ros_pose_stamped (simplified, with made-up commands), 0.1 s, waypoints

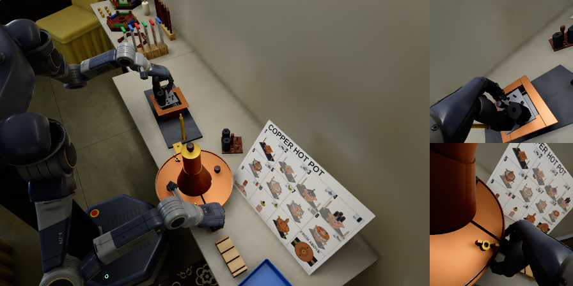R 426 -353 829, 2 0 -100, 100 0 2, 37, tips 15 11 124, 15 83 126, 7 43 74, -10 40 66, -22 39 60. L 462 249 923, 0 0 -100, -100 -7 0, 18, tips 15 -30 124, 24 -63 125, 6 -62 125, -10 -40 66, -22 -39 59. Base. Camera 287 -706 1741, 25 57 -79, 91 -41 -1
right_pose: {position: {x: 0.4255, y: -0.3531, z: 0.8287}, orientation: {x: 0.707, y: 0.707, z: 0.007, w: 0.007}}
right_gripper: {position: 0.0369}
right_thumb: {thumb_x: 0.0153, thumb_y: 0.0111, thumb_z: 0.1239}
right_index: {index_x: 0.0147, index_y: 0.0827, index_z: 0.1258}
right_middle: {middle_x: 0.0067, middle_y: 0.0433, middle_z: 0.0736}
right_ring: {ring_x: -0.0096, ring_y: 0.0401, ring_z: 0.0657}
right_little: {little_x: -0.0215, little_y: 0.0387, little_z: 0.0597}
left_pose: {position: {x: 0.4621, y: 0.2491, z: 0.9235}, orientation: {x: -0.733, y: 0.680, z: 0.000, w: 0.003}}
left_gripper: {position: 0.0176}
left_thumb: {thumb_x: 0.0146, thumb_y: -0.0304, thumb_z: 0.1244}
left_index: {index_x: 0.0240, index_y: -0.0634, index_z: 0.1249}
left_middle: {middle_x: 0.0060, middle_y: -0.0625, middle_z: 0.1252}
left_ring: {ring_x: -0.0101, ring_y: -0.0402, ring_z: 0.0660}
left_little: {little_x: -0.0216, little_y: -0.0391, little_z: 0.0593}
base: {forward: 0.0000, left: 0.0000, turn_left: 0.000}

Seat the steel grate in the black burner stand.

right_pose: {position: {x: 0.4258, y: -0.3535, z: 0.8289}, orientation: {x: 0.707, y: 0.707, z: 0.007, w: 0.008}}
right_gripper: {position: 0.0360}
right_thumb: {thumb_x: 0.0152, thumb_y: 0.0112, thumb_z: 0.1239}
right_index: {index_x: 0.0146, index_y: 0.0826, index_z: 0.1258}
right_middle: {middle_x: 0.0067, middle_y: 0.0433, middle_z: 0.0737}
right_little: {little_x: -0.0206, little_y: 0.0388, little_z: 0.0597}
left_pose: {position: {x: 0.4622, y: 0.2491, z: 0.9233}, orientation: {x: -0.733, y: 0.681, z: 0.000, w: 0.003}}
left_gripper: {position: 0.0117}
left_thumb: {thumb_x: 0.0146, thumb_y: -0.0353, thumb_z: 0.1244}
left_index: {index_x: 0.0240, index_y: -0.0604, index_z: 0.1249}
left_middle: {middle_x: 0.0060, middle_y: -0.0585, middle_z: 0.1252}
left_ring: {ring_x: -0.0103, ring_y: -0.0407, ring_z: 0.0646}
left_little: {little_x: -0.0213, little_y: -0.0391, little_z: 0.0593}
base: {forward: 0.0002, left: -0.0001, turn_left: 0.000}
